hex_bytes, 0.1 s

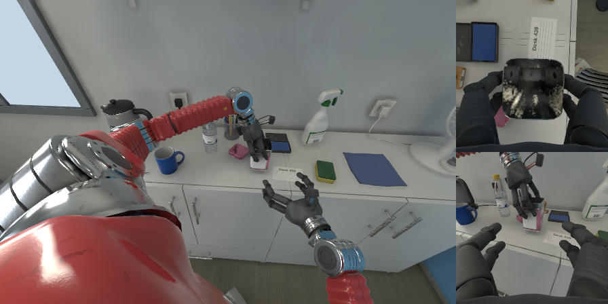R 174 474 360, -25 18 95, 97 0 26, 100, tips 18 -58 146, 18 58 147, -18 58 146, -18 -58 147. L 130 498 544, 40 91 -3, -6 0 -100, 67, tips 18 42 146, 18 -40 147, -18 -41 146, -18 43 146. Camera 598, 0 68 73, 100 0 0

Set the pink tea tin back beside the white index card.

80080080080080080033B8008008008008008008008008008008008007CE7DD8477E87FD84396B800800800800800800800800800800800800
